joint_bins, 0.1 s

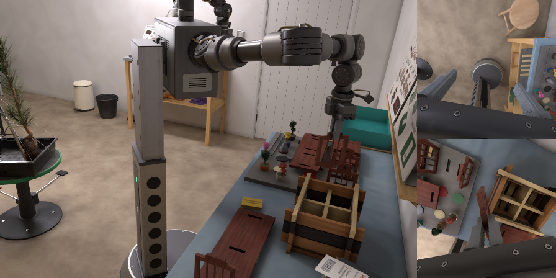R joints 137 73 -138 106 -84 11 -52, 405 -551 300, 0 0 -100, -18 -98 0, 9. L joints 149 55 -126 136 -78 33 -166, 360 361 424, 0 0 -100, 50 -87 0, 110. Torso joints 887. Base. Camera -372 -1387 732, 33 85 -40, 94 -35 4

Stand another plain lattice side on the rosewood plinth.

128 128 128 127 128 128 127 1 128 127 128 128 128 128 129 255 128 128 128 124
